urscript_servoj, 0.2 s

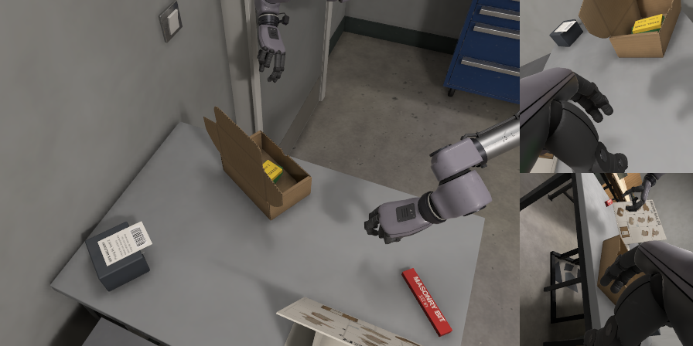R joints 7 -2 94 49 -83 -106, 481 -106 117, 44 23 -87, -18 97 17, 58, tips 15 11 124, 24 83 125, 5 83 125, -11 40 66, -27 38 60. L joints -13 56 88 83 -47 -34, 388 525 122, -7 -11 -99, -93 37 2, 51, tips 15 -14 124, 23 -79 125, 5 -80 125, -11 -40 66, -27 -37 60. Torso joints 691. Base. Camera 785 963 1012, -14 -61 -78, -96 29 -5
servoj([0.1160, -0.0335, 1.6454, 0.8512, -1.4479, -1.8495]) # right
rq_move(102) # right
set_thumb([0.015, 0.011, 0.124]) # right
set_index([0.024, 0.083, 0.125]) # right
set_middle([0.005, 0.083, 0.125]) # right
set_ring([-0.011, 0.040, 0.066]) # right
set_little([-0.027, 0.038, 0.060]) # right
servoj([-0.2324, 0.9723, 1.5295, 1.4441, -0.8214, -0.5981]) # left
rq_move(121) # left
set_thumb([0.015, -0.014, 0.124]) # left
set_index([0.023, -0.079, 0.125]) # left
set_middle([0.005, -0.080, 0.125]) # left
set_ring([-0.011, -0.040, 0.066]) # left
set_little([-0.027, -0.037, 0.060]) # left
set_torso([0.691])
set_base([0.000, 0.000, 0.0000])

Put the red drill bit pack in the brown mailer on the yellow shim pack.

servoj([0.1155, -0.0339, 1.6461, 0.8498, -1.4478, -1.8494]) # right
rq_move(101) # right
set_thumb([0.015, 0.010, 0.124]) # right
servoj([-0.2579, 1.0132, 1.4152, 1.5156, -0.7237, -0.6395]) # left
rq_move(120) # left
set_index([0.024, -0.079, 0.125]) # left
set_ring([-0.011, -0.040, 0.067]) # left
set_little([-0.027, -0.038, 0.060]) # left
